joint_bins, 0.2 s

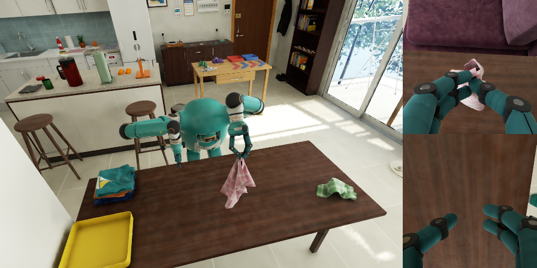R joints 128 86 -66 118 114 -102 -115, 430 -231 172, 0 0 -100, -100 0 0, 33, tips 0 -25 145, 12 25 147, -12 25 147. L joints 153 37 -75 50 -95 96 -44, 674 36 372, 54 1 -84, 1 -100 0, 0, tips 0 9 145, 12 -5 146, -12 -4 147. Torso joints 313. Base. Camera 1296 -240 959, -81 14 -58, 20 98 -5

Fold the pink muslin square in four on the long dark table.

128 128 128 128 128 128 128 68 128 128 128 128 128 128 128 128 128 128 128 128 128 128 128 128 0 128 128 128 128 128 128 128 128 128 128 128 128 128
